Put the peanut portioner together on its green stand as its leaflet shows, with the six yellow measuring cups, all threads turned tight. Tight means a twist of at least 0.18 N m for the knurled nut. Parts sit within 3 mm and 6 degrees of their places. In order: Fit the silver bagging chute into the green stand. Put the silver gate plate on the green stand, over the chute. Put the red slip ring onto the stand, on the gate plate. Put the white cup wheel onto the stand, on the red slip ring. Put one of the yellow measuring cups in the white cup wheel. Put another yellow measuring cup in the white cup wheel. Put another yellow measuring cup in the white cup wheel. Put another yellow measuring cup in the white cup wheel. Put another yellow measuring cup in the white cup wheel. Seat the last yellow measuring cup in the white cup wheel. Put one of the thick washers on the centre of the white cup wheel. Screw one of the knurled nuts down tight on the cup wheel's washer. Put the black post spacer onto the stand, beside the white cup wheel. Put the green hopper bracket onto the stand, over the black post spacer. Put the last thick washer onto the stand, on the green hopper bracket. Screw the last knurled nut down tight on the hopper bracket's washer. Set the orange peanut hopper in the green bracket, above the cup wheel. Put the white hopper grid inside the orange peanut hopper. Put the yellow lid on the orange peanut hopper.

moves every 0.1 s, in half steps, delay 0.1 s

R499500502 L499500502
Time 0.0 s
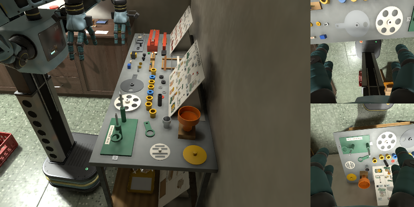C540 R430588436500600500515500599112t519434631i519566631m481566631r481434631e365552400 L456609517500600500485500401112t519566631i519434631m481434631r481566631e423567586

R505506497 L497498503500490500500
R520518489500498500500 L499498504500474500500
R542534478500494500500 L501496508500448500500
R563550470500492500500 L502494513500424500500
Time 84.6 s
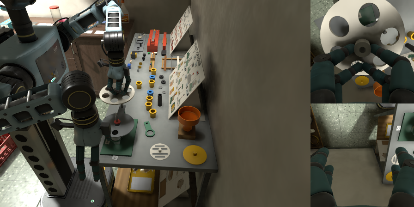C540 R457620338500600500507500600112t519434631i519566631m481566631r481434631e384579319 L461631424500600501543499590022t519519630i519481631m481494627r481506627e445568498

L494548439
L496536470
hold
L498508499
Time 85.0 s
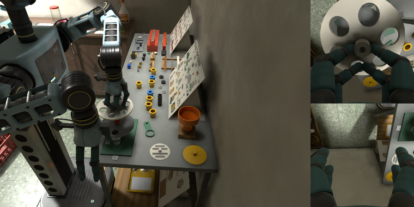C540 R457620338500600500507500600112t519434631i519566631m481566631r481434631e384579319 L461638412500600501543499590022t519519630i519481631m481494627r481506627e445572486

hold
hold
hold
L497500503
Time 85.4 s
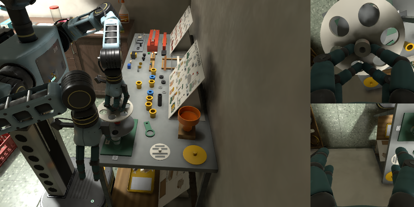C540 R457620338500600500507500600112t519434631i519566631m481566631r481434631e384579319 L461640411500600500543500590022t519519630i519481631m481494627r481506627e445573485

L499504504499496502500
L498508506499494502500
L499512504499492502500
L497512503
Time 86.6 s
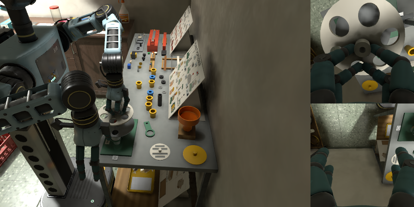C540 R457620338500600500507500600112t519434631i519566631m481566631r481434631e384579319 L461645411499600498539502592022t519519630i519481631m481494627r481506627e446575486

L497512503
L499514502
L499514502
L499514502
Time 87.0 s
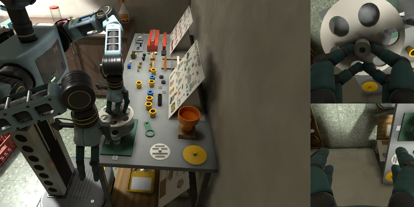C540 R457620338500600500507500600112t519434631i519566631m481566631r481434631e384579319 L461647411499600499539502592022t519519630i519481631m481494627r481506627e446576486

L497514503
L497514503
L497514503
L497512503
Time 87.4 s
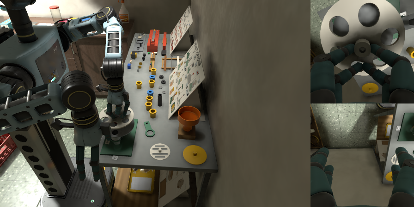C540 R457620338500600500507500600112t519434631i519566631m481566631r481434631e384579319 L461650411499600498539502592022t519519630i519481631m481494627r481506627e447577486

L497512503
L497512503
L497514503
L499514502
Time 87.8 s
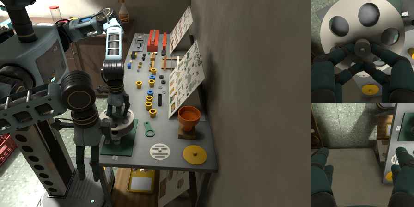C540 R457620338500600500507500600112t519434631i519566631m481566631r481434631e384579319 L461652411499600499539502592022t519519630i519481631m481494627r481506627e447578485

L499514502
hold
L497504503
hold
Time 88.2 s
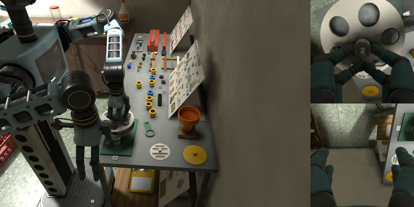C540 R457620338500600500507500600112t519434631i519566631m481566631r481434631e384579319 L461654411499600499539502592022t519519631i519481631m481494627r481506627e447579485

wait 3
Lt500493498i500512496m500503499r500497499
Lt500499500i500501500m500501500r500499500
Lt500502500i500498500m500498500r500502500
Lt500504500i500496500m500496500r500504500
Lt500507500i500494499m500489501r500511501
Lt500508500i500493500m500486503r500514503
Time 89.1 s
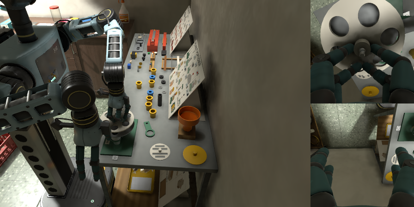C540 R457620338500600500507500600112t519434631i519566631m481566631r481434631e384579319 L461655411499600499539502592027t519521631i519479631m481492627r481508627e447579485

Lt500507500i500496500m500487503r500513503
Lt500505500m500491502r500509502
L497490503m500494501r500506501
L497468503t500500501i500502500m500498501r500502501
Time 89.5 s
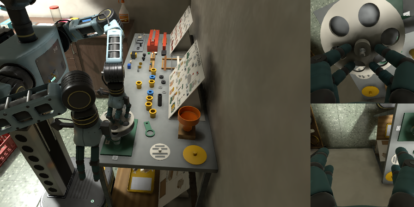C540 R457620338500600500507500600112t519434631i519566631m481566631r481434631e384579319 L461655411499600499539502592039t519529631i519473631m481479630r481521630e447579485

L505444510
L517422523500498500500t500499500i500499500m500498501r500502501
L537430543t500501500i500496500m500495500r500505500
L560466565502496501500i500494500m500494500r500506500
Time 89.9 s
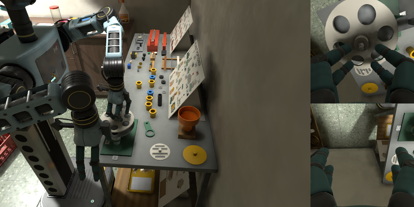C540 R457620338500600500507500600112t519434631i519566631m481566631r481434631e384579319 L462648412499600498539502592039t519530631i519475631m481475631r481525631e447576487

L577508582503496500500m500495500r500505500
L588540591503494500500
L588556594i500499500
L587562596501494498500
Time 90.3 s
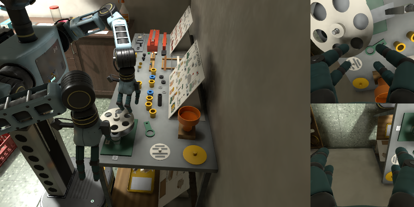C540 R457620338500600500507500600112t519434631i519566631m481566631r481434631e384579319 L473646423499600499537501593045t519531631i519469631m481470631r481530631e448576495

L585564594
L585564594501494498500
L585566591
L582566589501494498500
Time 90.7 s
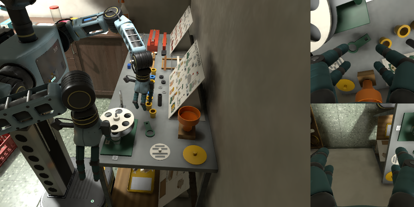C540 R457620338500600500507500600112t519434631i519566631m481566631r481434631e384579319 L487656437499600499534501594045t519531631i519469631m481469631r481531631e450582503

L570564576
L548560555
L528548535
hold
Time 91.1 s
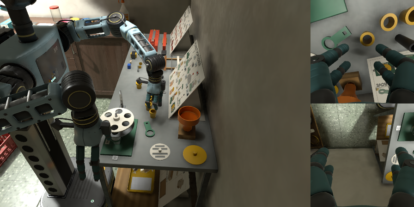C540 R457620338500600500507500600112t519434631i519566631m481566631r481434631e384580319 L497665448499600500532501595045t519531631i519469631m481469631r481531631e452589507

L503512508
hold
hold
hold
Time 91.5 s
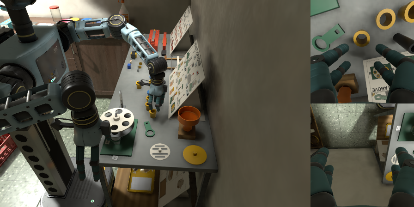C540 R457620338500600500507500600112t519434631i519566631m481566631r481434631e384580319 L500670451500600500532500595045t519531631i519469631m481469631r481531631e452592507

L496518502
L496538502
L494552500
L496554502
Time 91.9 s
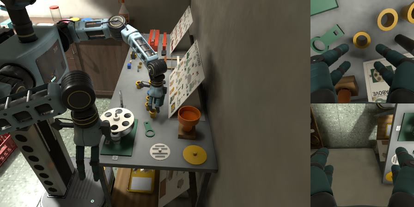C540 R457620338500600500507500600112t519434631i519566631m481566631r481434631e384579319 L500672451500600500532500595045t519531631i519469631m481469631r481531631e452593506

L497548500500500497500
L496538502
L496524502
hold
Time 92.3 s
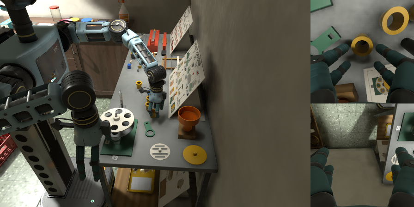C540 R457620338500600500507500600112t519434631i519566631m481566631r481434631e384579319 L500681451500600500532500595045t519531631i519469631m481469631r481531631e452597505

hold
Lt500494500i500506500m500506500r500494500
Lt500488500i500512500m500512500r500488500
Lt500488500i500512500m500512500r500488500
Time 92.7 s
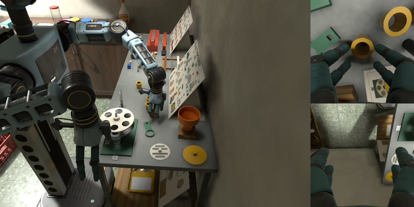C540 R457620338500600500507500600112t519434631i519566631m481566631r481434631e384579319 L500682451501600500532500595040t519527631i519472631m481472631r481528631e452598505

Lt500492500m500512500r500488500
Lt500497498i500505498m500502499r500499499
Lt500494497i500511496m500504497r500496497
Lt500492496i500516494m500506496r500494496
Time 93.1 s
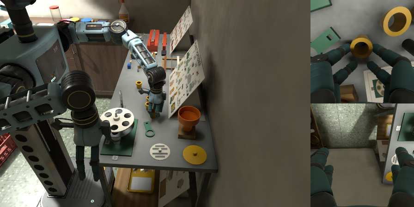C540 R457620338500600500507500600112t519434631i519566631m481566631r481434631e384579319 L500681451501600500532500595033t519523632i519474632m481483631r481518631e452597505

Li500515495
Lt500489497i500516495m500506498r500494498
Li500515496
Lm500502500r500498500
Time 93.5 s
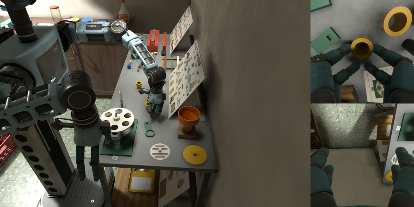C540 R457620338500600500507500600112t519434631i519566631m481566631r481434631e384579319 L500682451501600500532500595032t519523631i519476631m481489627r481511627e452598505

hold
hold
L499482502
L496460499
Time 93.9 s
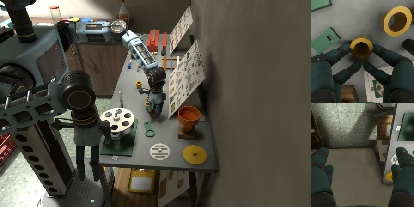C540 R457620338500600500507500600112t519434631i519566631m481566631r481434631e384579319 L500682451501600500532500595032t519523631i519475631m481490627r481510627e452598505

L485432487
L472410471e495444493
L456398449e493438484
L441396434
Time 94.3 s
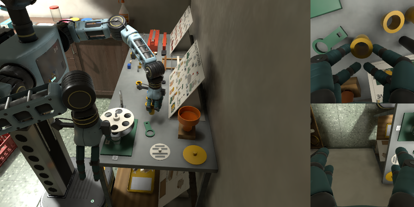C540 R457620338500600500507500600112t519434631i519566631m481566631r481434631e384579319 L498671448501600500532500595032t519523631i519475631m481490627r481510627e452593506

L433398421
L429400417
L429400417
L427404416
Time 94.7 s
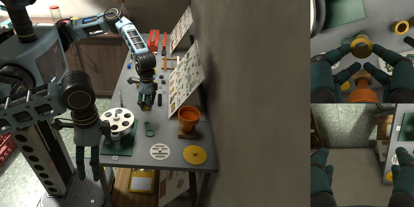C540 R457620338500600500507500600112t519434631i519566631m481566631r481434631e384579319 L488655436501600500532499595032t519522631i519475631m481490627r481510627e450583502

L422420412
L422444412
L435480428
L454506450
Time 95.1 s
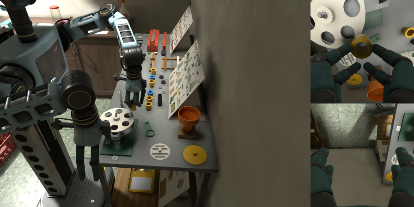C540 R457620338500600500507500600112t519434631i519566631m481566631r481434631e384579319 L476644422501600501532499595032t519522631i519475631m481490627r481510627e448576494

L474514472
hold
hold
L496502502
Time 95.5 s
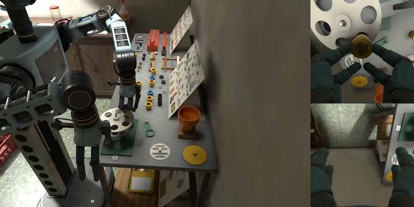C540 R457620338500600500507500600112t519434631i519566631m481566631r481434631e384579319 L472645417501600500532499595032t519522631i519475631m481490627r481510627e447576489

hold
Lt500491498i500516495
hold
L499504504499500502500
L499508504
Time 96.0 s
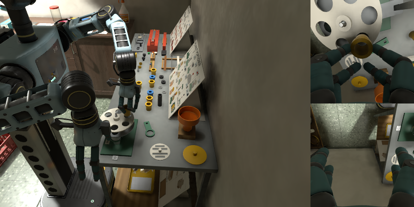C540 R457620338500600500507500600112t519434631i519566631m481566631r481434631e384579319 L472645417501600500532500595032t519523631i519475631m481490627r481510627e447576488

L498510506497500503500
L499510504
L497510503
L497510503
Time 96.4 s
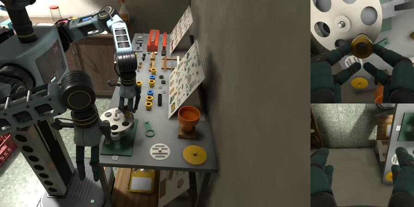C540 R457620338500600500507500600112t519434631i519566631m481566631r481434631e384579319 L472647417499600499532501595032t519523631i519475631m481490627r481510627e447577489

L497510503
L497510503
L497512503
L497514503
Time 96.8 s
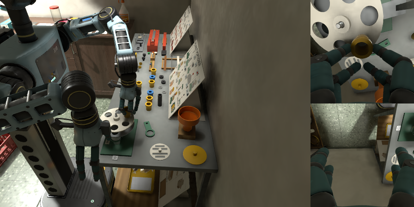C540 R457620338500600500507500600112t519434631i519566631m481566631r481434631e384579319 L472649417499600499532501595032t519523631i519475631m481490627r481510627e448578489

L497514503
L499514502
L499514502
L499514502498500499500
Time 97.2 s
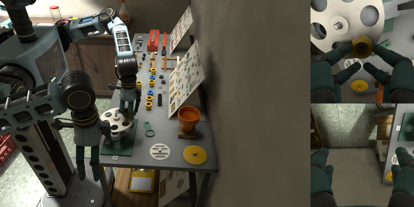C540 R457620338500600500507500600112t519434631i519566631m481566631r481434631e384579319 L472651417499600499532501595032t519523631i519475631m481490627r481510627e448579489

L497514503
L497514503
L497512503
hold
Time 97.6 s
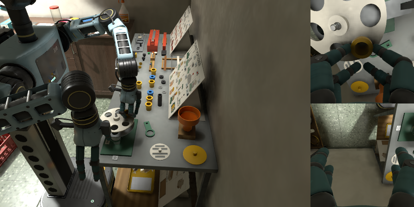C540 R457620338500600500507500600112t519434631i519566631m481566631r481434631e384579319 L472654417499600499532501595032t519523631i519475631m481490627r481510627e448580489

hold
hold
hold
Lt500494499i500511497
Lt500498500i500503500
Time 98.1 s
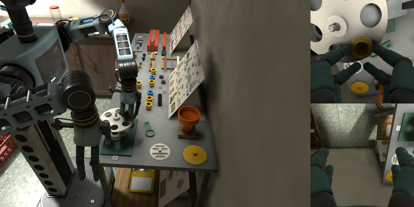C540 R457620338500600500507500600112t519434631i519566631m481566631r481434631e384579319 L472655417500600499532501595032t519523631i519475631m481490627r481510627e448581489

Lt500501500i500498500m500498500r500502500
Lt500503500i500496500m500496501r500504501
Lt500507499i500494499m500490501r500510501
Lt500508500i500494500m500486503r500514503
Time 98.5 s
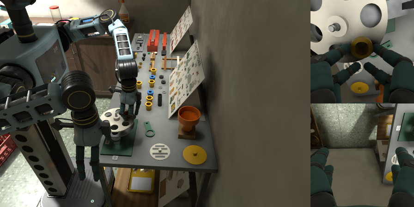C540 R457620338500600500507500600112t519434631i519566631m481566631r481434631e384579319 L472655417500600499532501595036t519525631i519473631m481489627r481511627e448581489

Lt500504500i500498500m500486503r500513503
Lt500499500i500501500m500490502r500510502
L497492503t500498500m500494501r500506501
L498472506500502500500m500496501r500504501
